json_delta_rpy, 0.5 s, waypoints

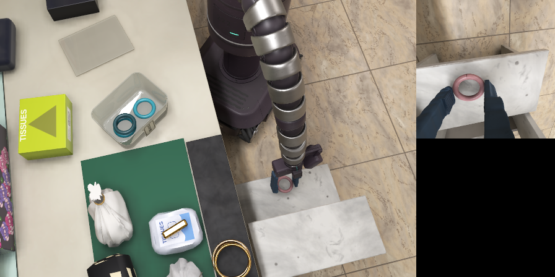R 390 454 291, 7 23 -97, -75 66 11, 66. Camera 893 409 1876, -29 -19 -94, -53 85 -1

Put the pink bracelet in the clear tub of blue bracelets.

{"arm": {"position": {"x": 7.1, "y": -65.0, "z": 189.1}, "rotation": {"roll": -1.3, "pitch": -1.4, "yaw": 5.9}, "grip": 0.43}}
